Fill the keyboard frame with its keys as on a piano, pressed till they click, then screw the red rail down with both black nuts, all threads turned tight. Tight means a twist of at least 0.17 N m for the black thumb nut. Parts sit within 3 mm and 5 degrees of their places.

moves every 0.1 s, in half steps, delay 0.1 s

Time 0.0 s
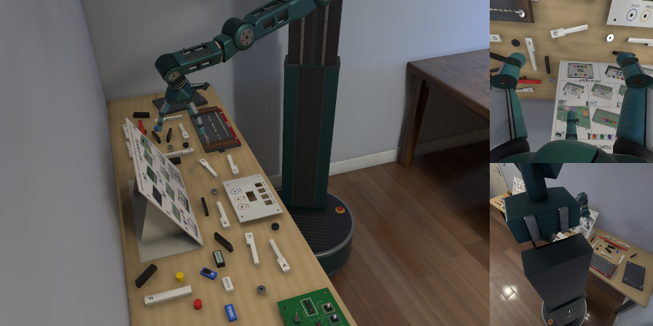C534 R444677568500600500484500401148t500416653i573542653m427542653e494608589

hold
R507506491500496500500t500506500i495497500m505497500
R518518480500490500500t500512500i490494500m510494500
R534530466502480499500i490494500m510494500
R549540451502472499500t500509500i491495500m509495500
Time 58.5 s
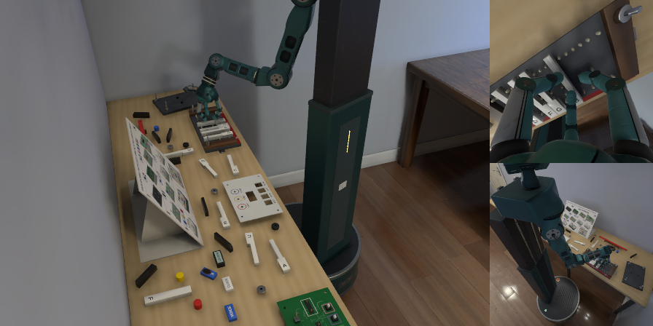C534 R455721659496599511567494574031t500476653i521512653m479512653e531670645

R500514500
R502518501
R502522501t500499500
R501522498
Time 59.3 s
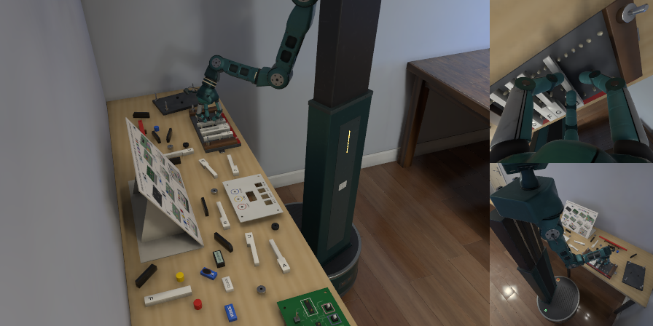C534 R455722659496599511567495574030t500477652i521512653m480512652e531670645

R470456465498498499500
R451458437496498499500t500501500
R436472408494498498500t500501500
R425484388494496498500
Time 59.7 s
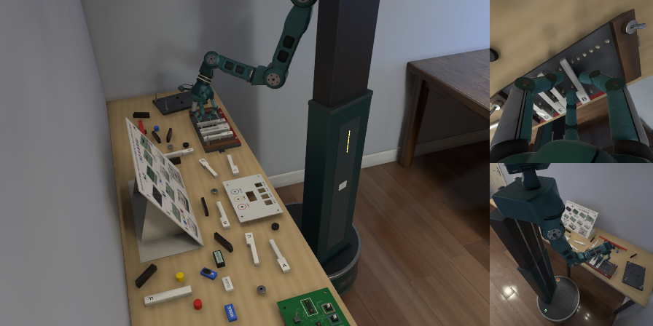C534 R449716652497600509566495575031t500476653i521512653m480512653e526668644

R426494378494496498500
R429500373492496498500
R436504370492496500500
R444508373492496500500
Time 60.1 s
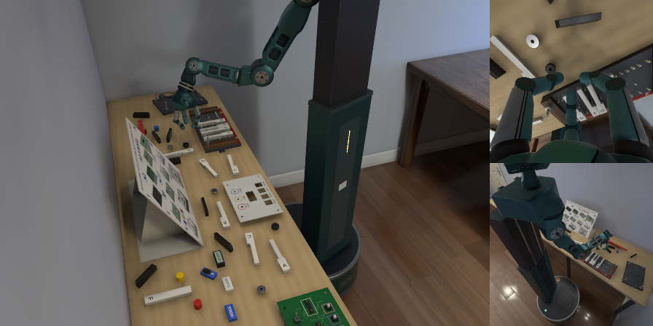C534 R434714626499600505564497576030t500477653i521512653m480512653e512662638

R457520391494496500500
R469528417494498500500
R483530450
R492526477
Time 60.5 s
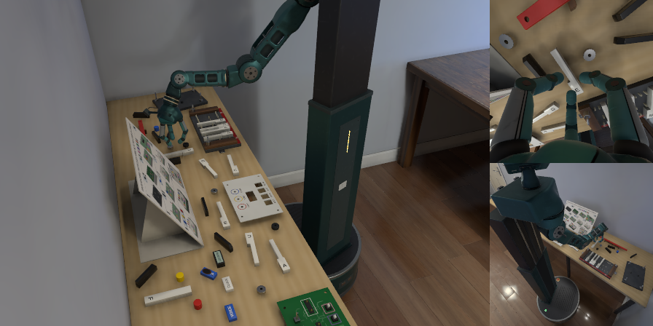C534 R424718603500600501562499578030t500477653i521512653m480512653e500654628

R498518493
R500508500
hold
hold
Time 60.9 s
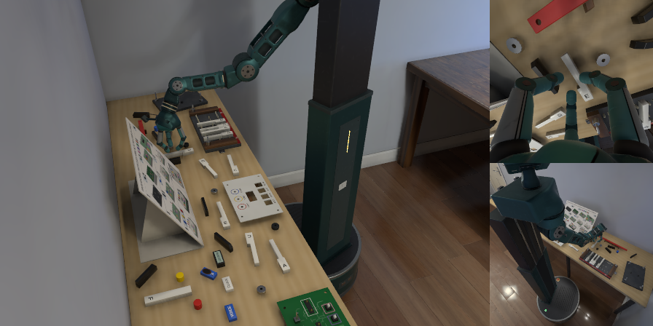C534 R423721600500600500562500578030t500477653i521512653m480512653e498652627

hold
R498510501
R497520503
R497526503
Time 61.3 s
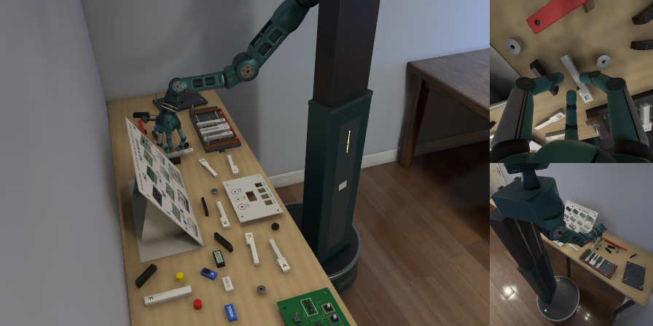C534 R423723600500600500562500578030t500477653i521512653m480512653e498652627

R497528503
R499528502
R500522500
R500512500500500500500
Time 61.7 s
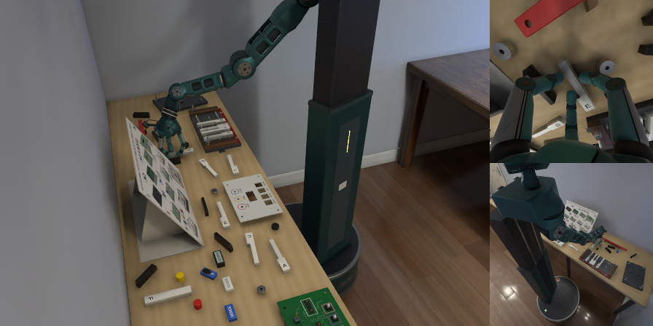C534 R423729600500600500562500578030t500477653i521512653m480512653e495650626

R500504500
hold
hold
Rt500505500i495497500m505497500
hold
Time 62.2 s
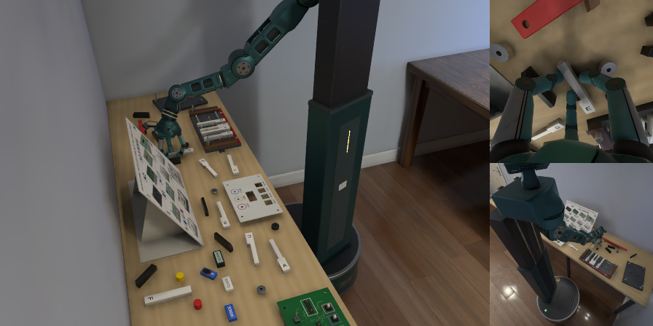C534 R422730600500600500563500578030t500477653i521512653m480512653e494649626

Rt500505500m505497500
Rt500502499i498499499m503498499
Rt500505497i493496496m507496496
Rt500509496i488493494m512493493
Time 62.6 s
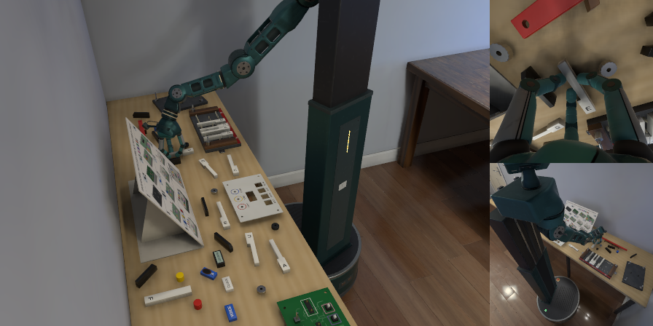C534 R422730600500600500563500578021t500482652i517510653m484509653e494649626

Rt500510496i486492493m513492493
hold
R500498500
R500490500i485492492
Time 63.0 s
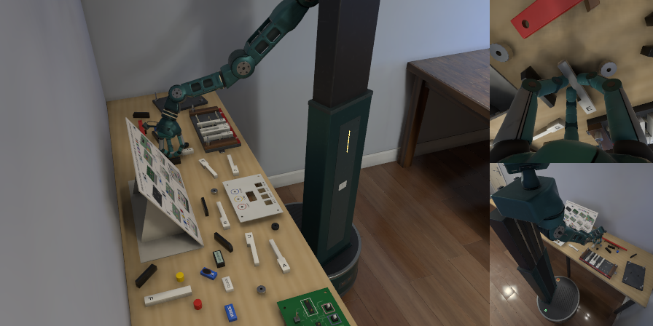C534 R422730600500600500563500578014t500487650i516509652m488507651e494649626

R500480500i486492493
R502464501
R502452507
R510440532
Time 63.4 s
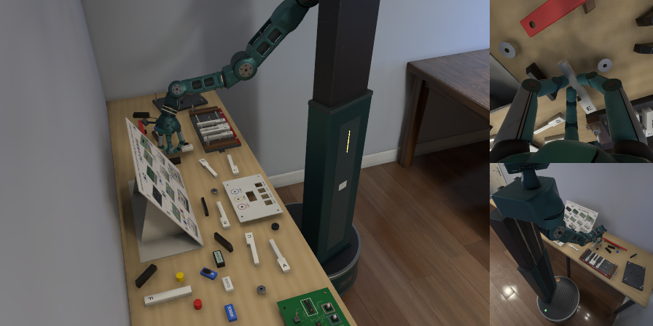C534 R422724600499600500562500578014t500487650i516510652m489507651e496651627

R522438562502502501500
R535454593
R541474615502504499500
R544486626502504499500
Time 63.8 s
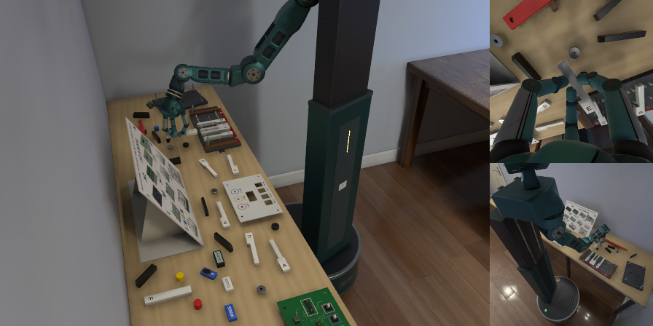C534 R428713615499600501563500577014t500487650i516510652m489507651e504658633

R544492626504502499500
R544498626504502499500
R545502624504502499500
R546504627504504499500
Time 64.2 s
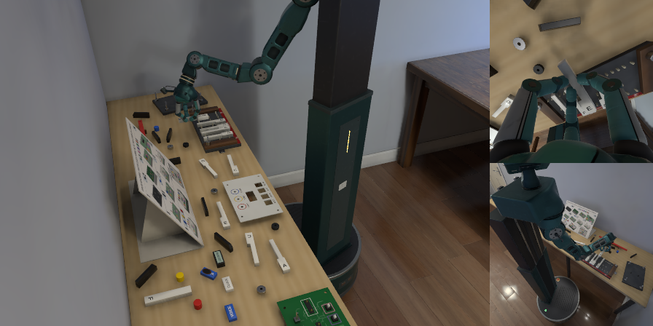C534 R437711642498600503565499576013t500487650i516510652m489507651e513663643

R543510622
R536522601502502501500
R527534576502502501500
R515536544
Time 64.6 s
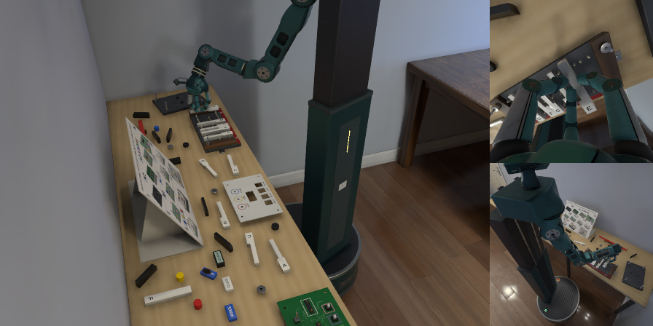C534 R446715666498600504567498574013t500487650i516510652m489507651e519665651

R505530520
R500518506
R501508502
R500502500502500501500
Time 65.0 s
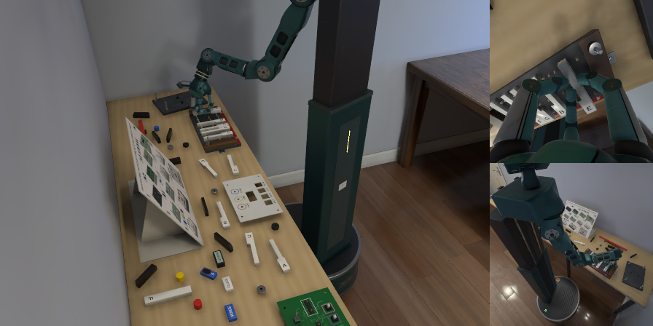C534 R447720670498600505567498574013t500487650i516510652m489507651e520665653

R500500500
R500498500
hold
hold
R500502500502500499500
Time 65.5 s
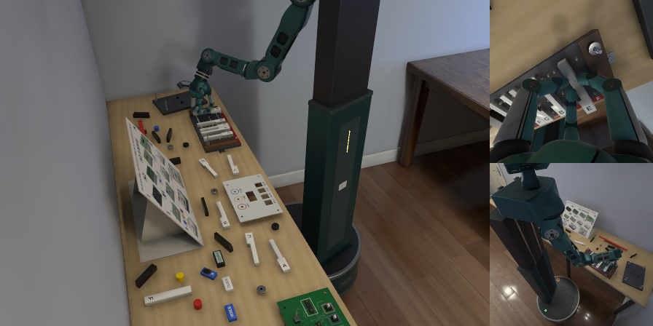C534 R447720670498600506567497574013t500487650i516510652m489507651e520665653

R501504502503500497500
R499506502
R500508500
R501508498
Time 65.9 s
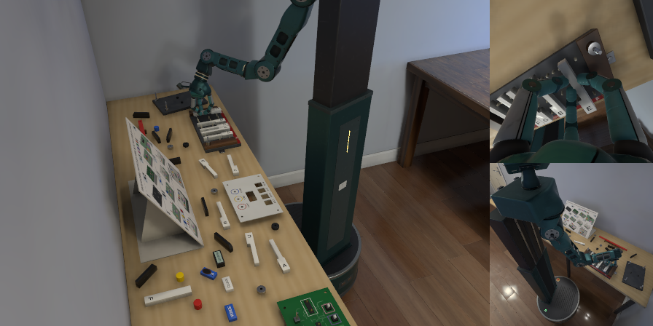C534 R447721670499600507567495574013t500487650i516510652m489507651e520665653

R501510498
R500510500
R500510500
R499510502
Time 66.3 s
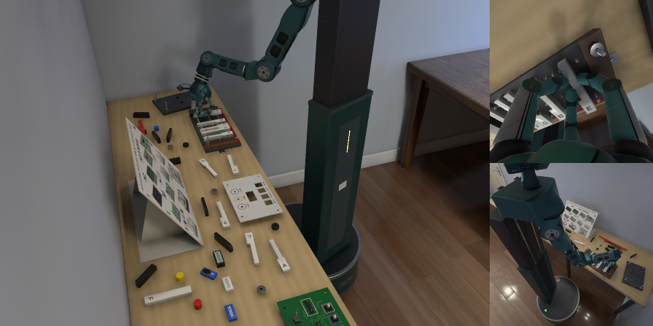C534 R447724670499600507567495574013t500487650i516510652m489507651e520665653

R500510500
R500506500
hold
hold
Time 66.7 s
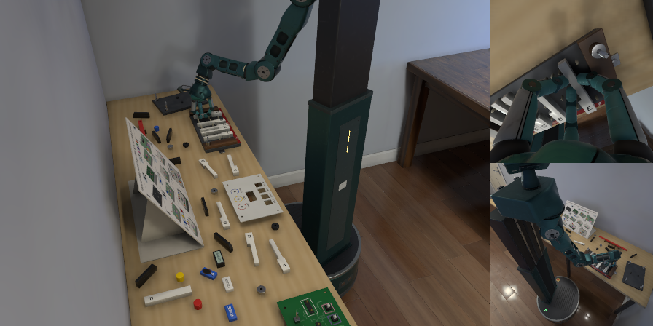C534 R447725670499600507567495574013t500487650i516510652m489506651e520665653

Rt500505497
R500500500500502500500t500502499i490494495m505497497
Rt500495501i498499498m497502500
Rt500490502i503502500m492505502
R500496500t500490502i504502500m491505502
R501492498t500492502i504502501m492505502
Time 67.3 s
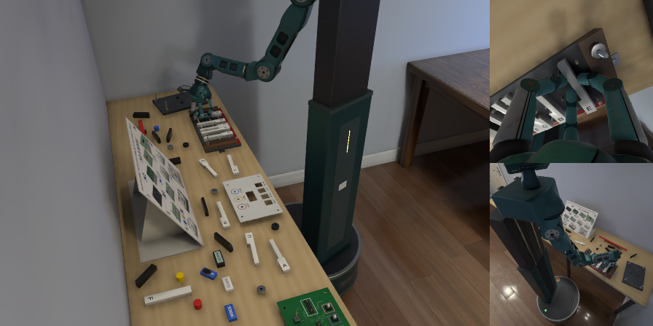C534 R447725670499600507568495574019t500482651i517510652m486508651e520665653

R501494498t500493501
Rt500495501i501500500m498501500
hold
hold
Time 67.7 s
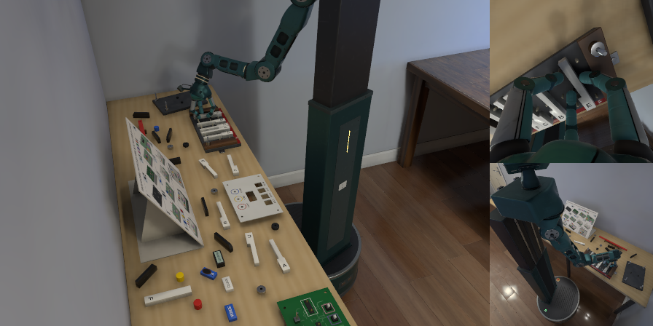C534 R447724670499600507568495574031t500476652i521512653m479512652e520665652

R498488499t500498501i498499500m502499500
R499478502t500503499i494497498m506497498
R505480514504500501500t500508497i490494496m510494496
R510490525505498504500t500501500i501501500m499501500
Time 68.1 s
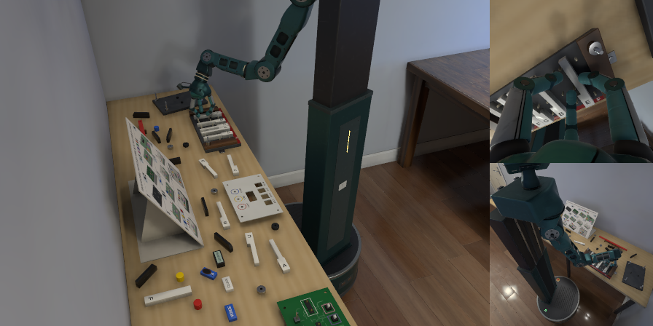C534 R447721671499600507568495574026t500477652i518510652m482510652e520665652

R512496526505498504500
R510500524505500504500
R506506514
R501512504
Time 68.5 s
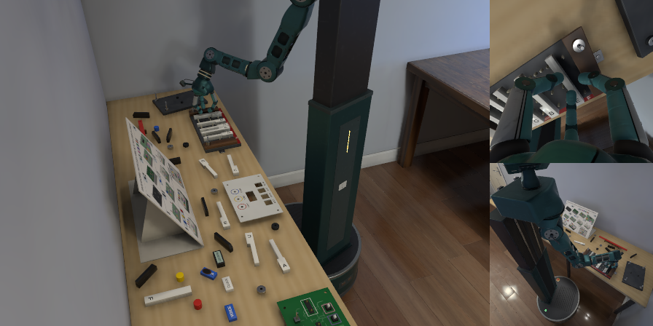C534 R449721676496599511567494574029t500477652i519511652m480511652e522666653

R500514500
R498514499
R500516500m500500501
R502522501
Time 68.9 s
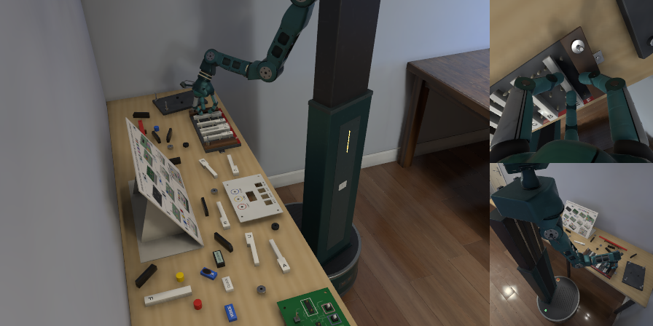C534 R449722676496599511567494574029t500477652i520511652m480512651e522666653

Rm499500501
Rt500503499i495497498m504498499
R500520500t500506498i491495496m507496497
Rm508495497
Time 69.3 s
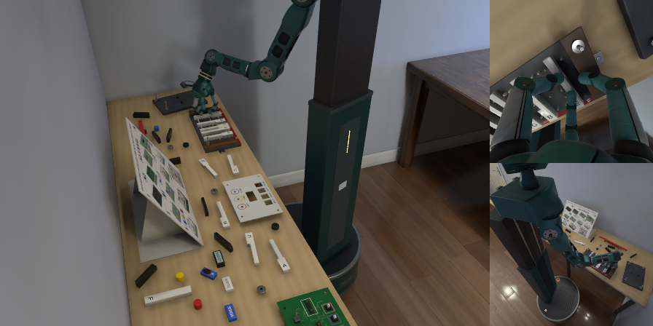C534 R449723676495599511567495574027t500478651i518510651m481511651e522666653

R497502503500500500500t500505499 B500500500
Ri497498499
R501500504t500502500m503499500
hold
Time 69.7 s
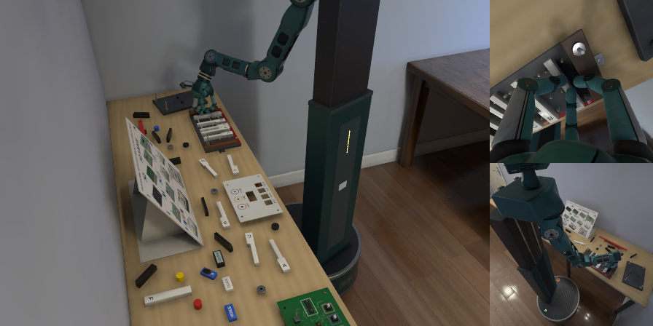C534 R448723676495599510567495574012t500484649i511506648m488507649e522666653

Rm502499500
hold
hold
hold
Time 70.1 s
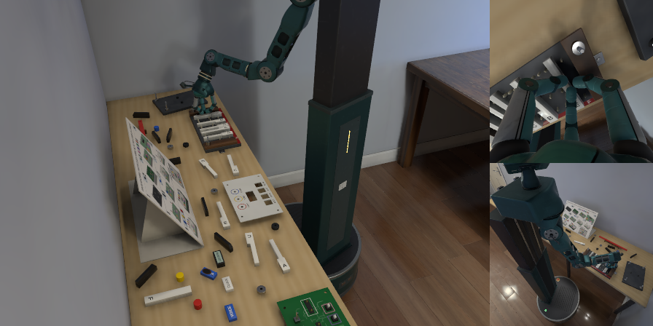C534 R449723676495599511567495574009t500484649i510506648m490506649e522666653

Ri501500500
Rt500496501i505503502m495503501
Rt500490502i512507503m489507503
Rt500487503i514508504m485508504
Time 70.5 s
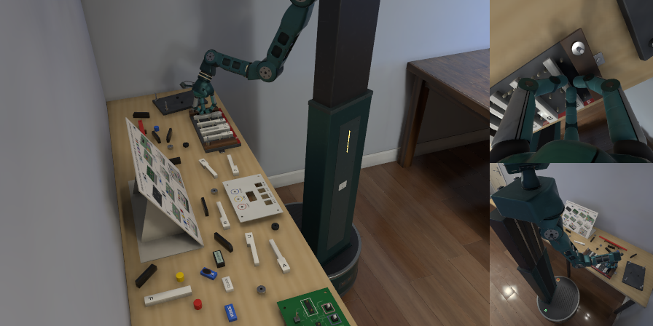C534 R449723676495599511567495574013t500483650i512507649m488507649e522666653

Rt500487503i511507503
Rt500489502m492505502
Rt500491502m493504502
Rm493504502
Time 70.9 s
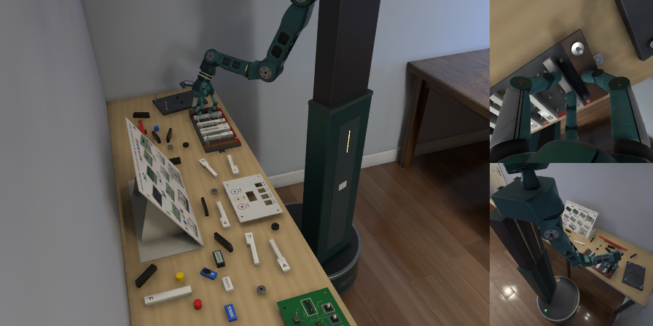C534 R449722676495599511567495574039t500472652i525514652m478513651e522666653

R502500499501500498500t500494502
R508484500m494504502
R522468504501502498500t500497501
R552456514499504498500t500503499m501500500
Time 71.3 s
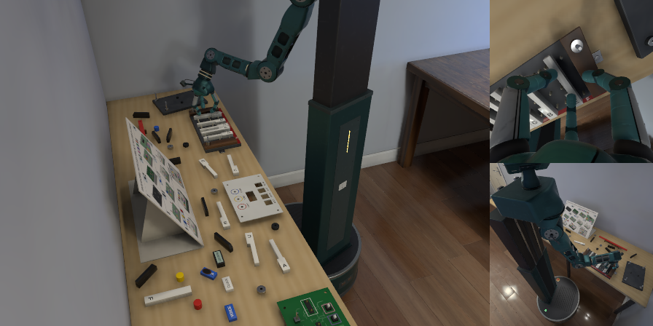C534 R450720676496599511567495574048t500465654i525515652m472516653e523666653

R584456525494506498500t500505499m503498499
R615466536490506497500
R628476541489508495500
R624486538489508495500
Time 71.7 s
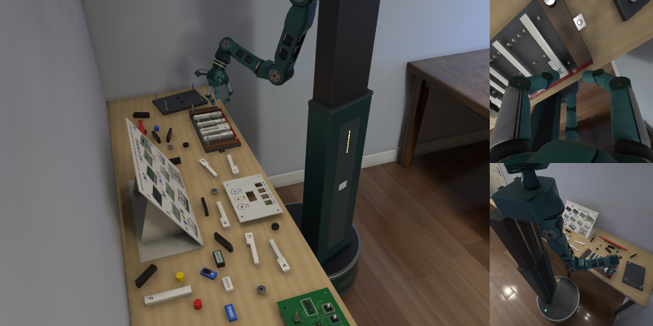C534 R469712682497600506570497571043t500470653i525515652m474515653e532669652

R605496533491506495500
R577506523495504496500
R546510515497502497500
R521508506
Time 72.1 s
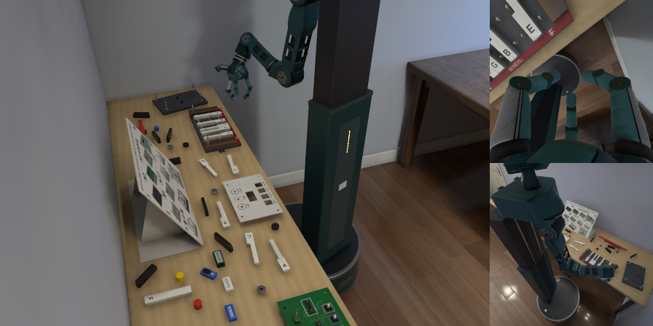C534 R489711688499600501573500568043t500470653i525515652m474515652e542671650

hold
hold
R499500502
B497500496
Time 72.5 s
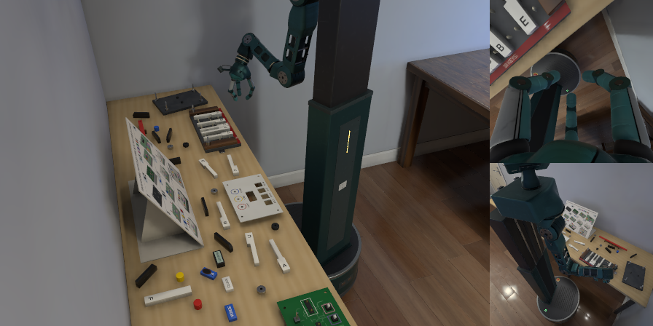C534 R490712688500600500573500568043t500470653i525515652m474515652e543671650

B492500487
B484500476
R503498497500502500500 B476501466
R505498497 B469501456
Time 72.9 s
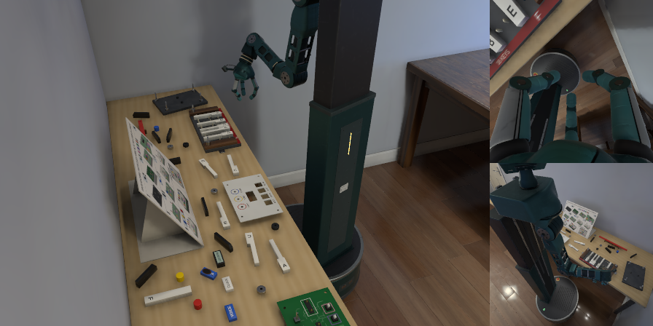C534 R497712689500600500577500564043t500470653i525515652m474515652e546671649

B463501448
B457502439
B453503431
B451503426
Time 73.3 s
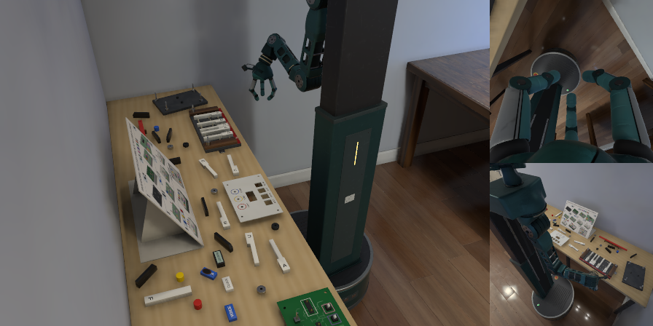C534 R519712686500600500587500549043t500470653i525515652m474515652e559671639

B449503424
B448504421
R500500500 B449504420
B451504424
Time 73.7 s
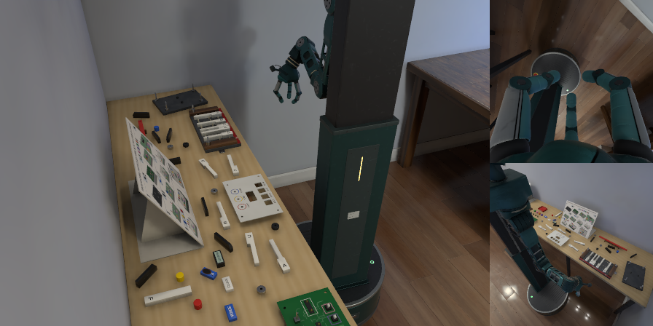C534 R547712677500600500596500528043t500470653i525515652m474515652e575671621

B453503430
B457503437
B463502444
R498500501 B470502454
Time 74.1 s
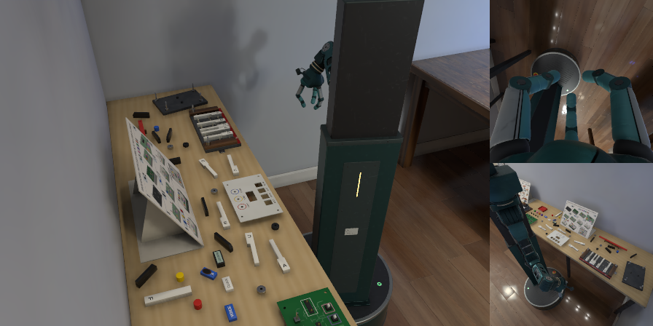C534 R569712663500600500600500508043t500470653i525515652m474515652e586671602

B476501464
R497502503 B484501475
B491501486
B496501497
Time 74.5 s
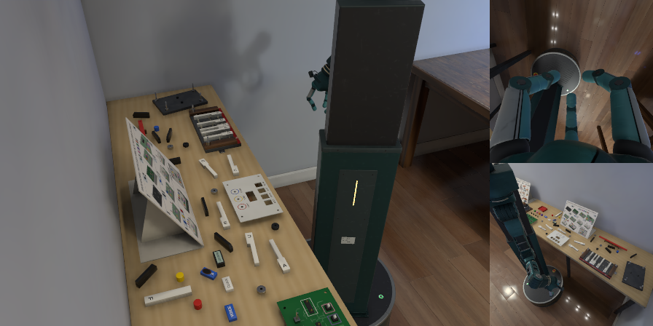C534 R578712654500600500600500498043t500470653i525515652m474515652e590671591

B494501509
B487500521
R499498498 B478500534
B471499547
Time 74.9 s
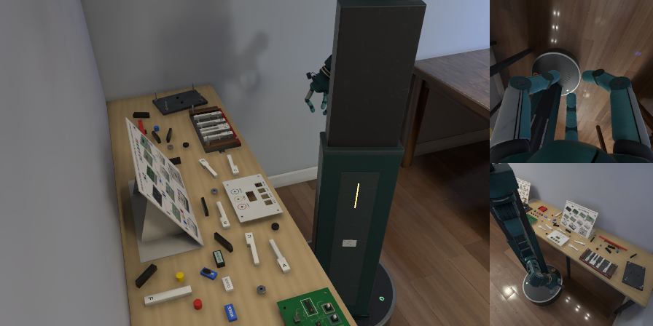C534 R575712651500600500600500502043t500470653i525515652m474515652e589671588

R498496493502498501500 B465499560
R497498495 B459498570
B455497578
B452496583
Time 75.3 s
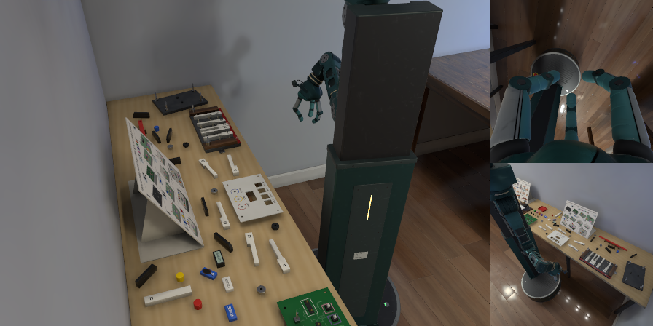C534 R559712632500600500598500518043t500470653i525515652m474515652e584671574

B449495585
R501500498 B448495585
B448495584
B450495580
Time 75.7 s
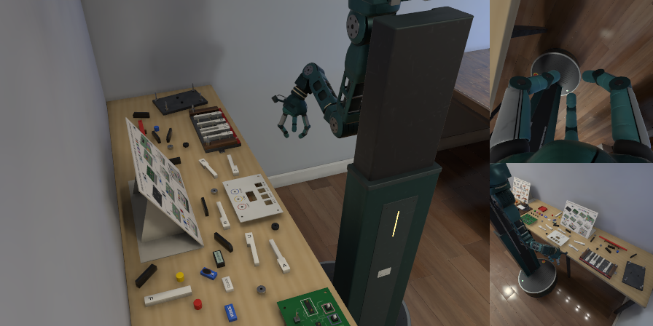C534 R542712601500600500591500541043t500470653i525515652m474515652e580671551

B452495576
B456496568
R501500502 B461496559
B467497550
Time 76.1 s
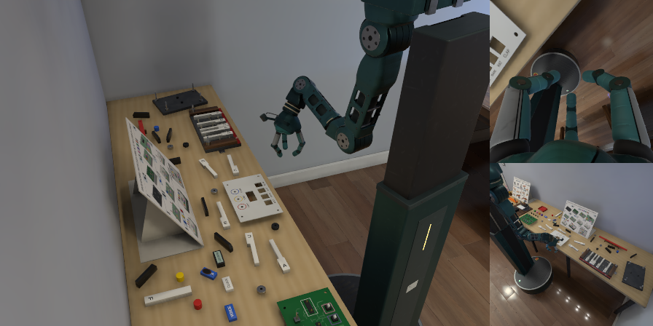C534 R533712570500600500580500560043t500470653i525515652m474515652e582671529

B473498539
B480498527
R498502506 B488498517
R500502506 B496498507
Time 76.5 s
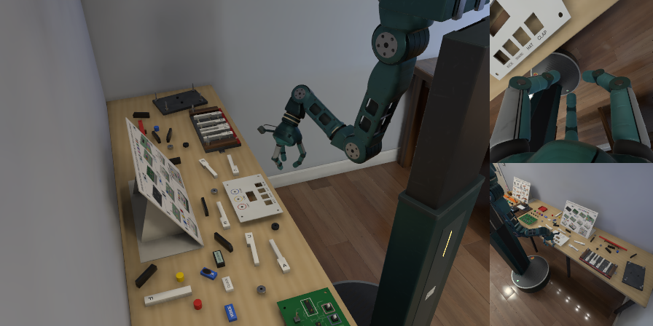C534 R532712554499600500573500569043t500470653i525515652m474515652e585671517

B501498505
B503499511
B504499519
R499498498 B506499527
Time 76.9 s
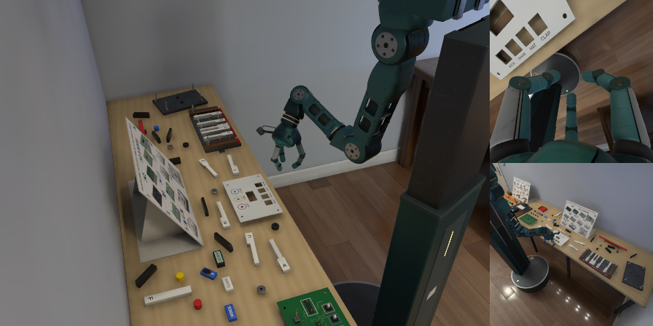C534 R531712553499600500571500570043t500470653i525515652m474515652e585671516

B507499533
B509499540
B511499546
B512499553
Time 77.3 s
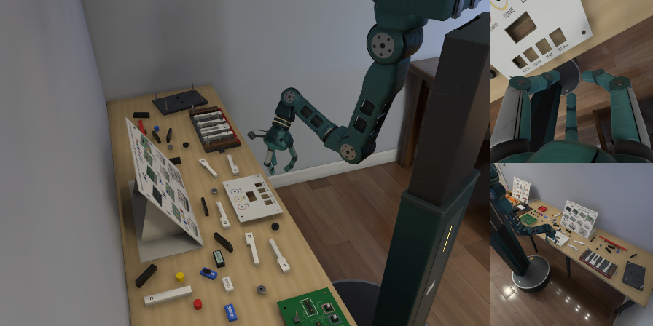C534 R523712548499600500564500577043t500470653i525515652m474515652e581671516

R498502499 B513499560
B515500565
B516500571
B517500577
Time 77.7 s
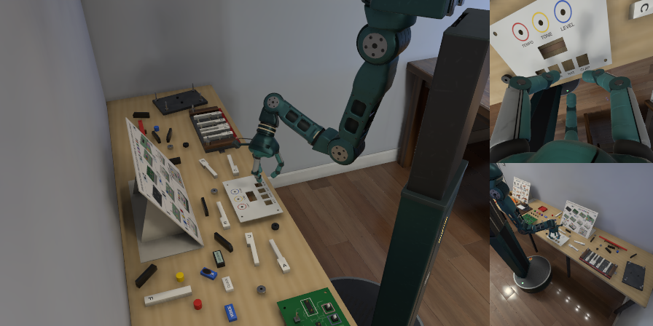C534 R510712537499600500551500586043t500470653i525515652m474515652e573671515

B518500580
B519500585
B520501590
B520501593
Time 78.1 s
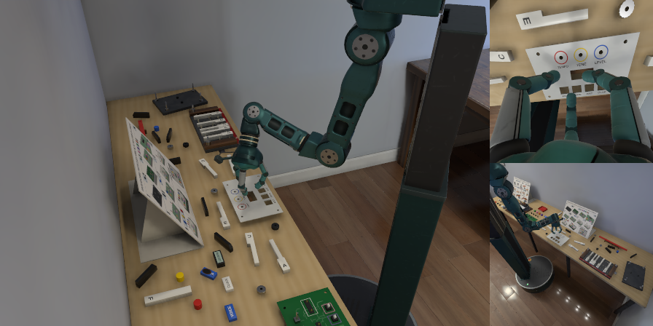C534 R497712520499600500531500595043t500470653i525515652m474515652e563671513

B521501595
B521501595
R501498498 B522502597
B522502598
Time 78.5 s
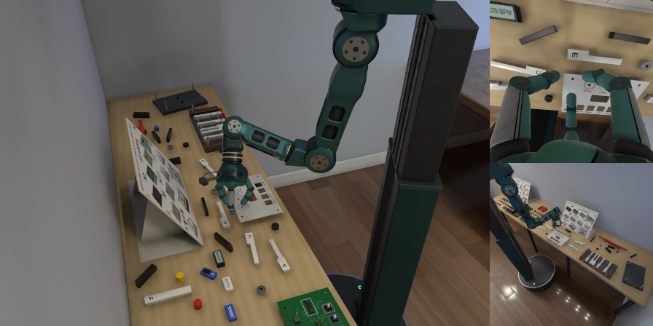C534 R486712497499600500507500600043t500470653i525515652m474515652e552671507

B521502596
B521502595
B521502592
B521502590
